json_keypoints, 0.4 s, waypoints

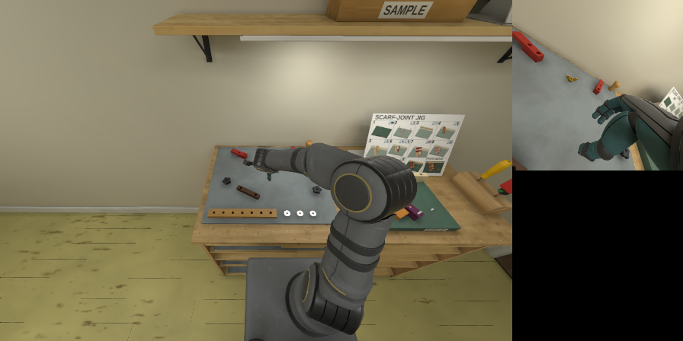R 490 86 983, 0 -1 -100, 85 -53 1, 44, tips 12 11 105, 20 67 105, 5 67 105. Base. Head 0 49. Camera 18 159 1545, 66 0 -75, 0 -100 0
{"arm": {"points": [489.0, 87.0, 1103.4, 462.7, 103.3, 983.2, 516.4, 69.4, 983.6], "thumb": [12.4, 11.2, 104.7], "index": [20.3, 67.1, 105.4], "middle": [5.1, 67.4, 105.1]}, "base": [0.0, 0.0, 0.000], "head": [0.000, 0.849]}

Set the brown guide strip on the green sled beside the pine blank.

{"arm": {"points": [469.1, 186.5, 1073.4, 442.2, 202.7, 953.3, 496.9, 170.0, 953.5], "thumb": [12.5, 10.3, 104.6], "index": [20.2, 67.3, 105.4], "middle": [6.1, 66.9, 105.1]}, "base": [0.0, 0.1, 0.000]}
